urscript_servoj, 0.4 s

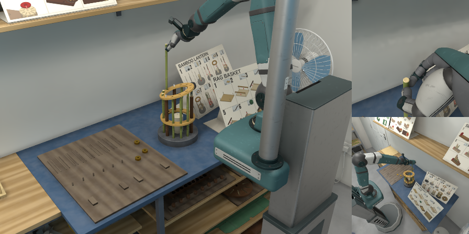R joints 7 10 115 3 54, 644 -35 1259, 46 44 -77, 68 -74 -1, 0, tips 20 34 107, 19 54 108, 7 45 62. Torso joints 778. Base. Camera -541 906 1764, 67 -56 -48, -65 -76 -2
servoj([0.1218, 0.1785, 2.0147, 0.0519, 0.9462])
rq_move(254)
set_thumb([0.020, 0.034, 0.107])
set_index([0.019, 0.054, 0.108])
set_middle([0.007, 0.045, 0.062])
set_torso([0.778])
set_base([0.000, 0.000, 0.0000])

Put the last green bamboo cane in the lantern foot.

servoj([0.1217, 0.1675, 2.0070, 0.0718, 0.9463])
rq_move(255)
set_thumb([0.022, 0.050, 0.098])
set_index([0.022, 0.041, 0.100])
set_middle([0.007, 0.044, 0.063])
set_base([0.000, 0.000, 0.0002])
